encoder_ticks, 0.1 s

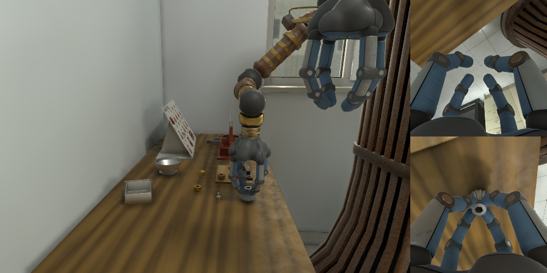R joints 22 46 -101 97 45 -87 -29, 487 81 39, 0 0 -100, -34 94 0, 19, tips 0 -19 179, 22 0 179, 0 20 179, -21 0 179. L joints -88 -62 97 140 77 -115 133, 413 418 367, 0 0 -100, 0 -100 0, 36, tips 0 28 179, 27 0 179, 0 -27 179, -27 0 179. Torso joints 524. Base. Camera 703 892 420, -9 -97 -24, -100 9 0
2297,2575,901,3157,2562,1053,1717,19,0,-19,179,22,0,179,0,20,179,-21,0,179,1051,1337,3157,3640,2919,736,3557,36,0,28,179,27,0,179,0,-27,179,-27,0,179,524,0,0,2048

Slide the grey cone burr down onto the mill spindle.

2336,2590,886,3203,2573,1034,1712,5,0,-6,172,4,0,169,0,2,168,-3,0,169,1050,1337,3158,3641,2921,736,3559,35,0,27,179,27,0,179,0,-27,179,-27,0,179,524,0,0,2048
